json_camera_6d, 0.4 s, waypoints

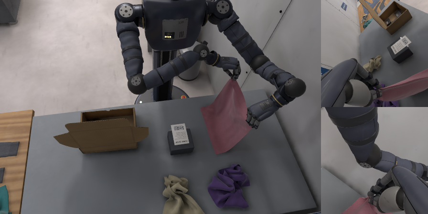R 354 -155 1127, 41 64 65, 91 -26 -32, 0, tips 13 41 124, 21 50 126, 2 48 125, -12 47 122, -28 49 109. L 392 60 1005, -2 63 78, 96 -19 19, 0, tips 16 -39 125, 21 -51 126, 3 -46 125, -13 -47 122, -28 -49 109. Base. Camera 1196, 3 -49 -87
{"right": {"position": [0.354, -0.155, 1.127], "rotation": [0.031, -0.720, 0.693, 0.911, -0.264, -0.316], "gripper": 0.000, "thumb": [0.013, 0.041, 0.124], "index": [0.021, 0.050, 0.126], "middle": [0.002, 0.048, 0.125], "ring": [-0.012, 0.047, 0.122], "little": [-0.028, 0.049, 0.109]}, "left": {"position": [0.392, 0.060, 1.005], "rotation": [-0.268, -0.751, 0.603, 0.963, -0.194, 0.186], "gripper": 0.000, "thumb": [0.016, -0.039, 0.125], "index": [0.021, -0.051, 0.126], "middle": [0.003, -0.046, 0.125], "ring": [-0.013, -0.047, 0.122], "little": [-0.028, -0.049, 0.109]}, "base": [0.000, 0.000, 0.000]}

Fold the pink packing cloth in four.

{"right": {"position": [0.385, -0.142, 1.160], "rotation": [0.035, -0.770, 0.637, 0.888, -0.269, -0.373], "gripper": 0.000, "thumb": [0.019, 0.075, 0.107], "index": [0.019, 0.030, 0.116], "middle": [0.005, 0.038, 0.120], "ring": [-0.012, 0.047, 0.122], "little": [-0.028, 0.049, 0.109]}, "left": {"position": [0.423, 0.072, 1.037], "rotation": [-0.270, -0.778, 0.567, 0.963, -0.231, 0.141], "gripper": 0.000, "thumb": [0.020, -0.074, 0.107], "index": [0.019, -0.030, 0.116], "middle": [0.005, -0.037, 0.120], "ring": [-0.013, -0.047, 0.122], "little": [-0.028, -0.049, 0.109]}, "base": [0.000, 0.000, 0.000]}
